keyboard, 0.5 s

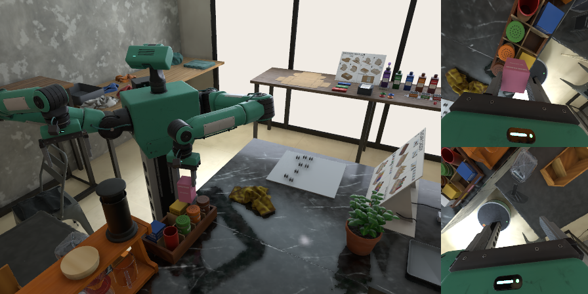R -511 508 858, 0 100 0, -87 0 -49, 110. L -147 660 920, 0 100 2, -96 0 27, 51. Base. Camera 863, -1 49 87, 100 3 0

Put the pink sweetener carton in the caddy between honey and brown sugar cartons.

R> a1 L> a67 f3 s52 e14 x2
